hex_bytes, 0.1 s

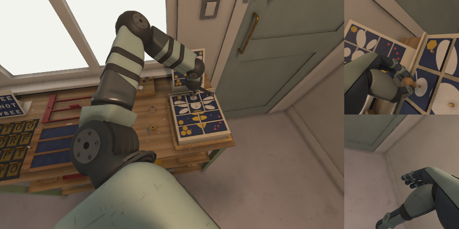R 518 356 -71, 0 100 0, 73 0 69, 81, tips 13 -10 103, 18 89 104, 3 90 105, -11 90 102. L 119 593 501, -2 100 1, -28 0 -96, 15, tips 12 -25 104, 20 -52 105, 5 -55 105, -8 -36 47. Base. Head 47 58. Camera 715, 0 85 52, 100 0 0

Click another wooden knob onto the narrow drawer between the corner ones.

800800800800800800000800800800800800800800800800800800800806806823800800800FFF800800800800800800800800800800800800800800800800800
